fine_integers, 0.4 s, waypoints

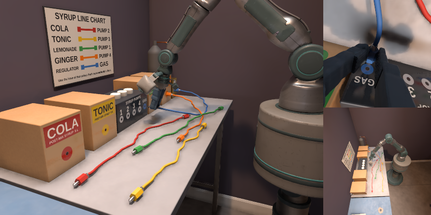R 608 230 64, 28 11 -95, -39 92 -1, 17. Base. Camera -217 977 382, 69 -67 -28, -70 -72 0
60772,23009,6364,-5681,27828,762,1691,0,0,0

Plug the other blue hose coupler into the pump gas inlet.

61200,23283,6332,-5679,27843,762,0,6,-4,0
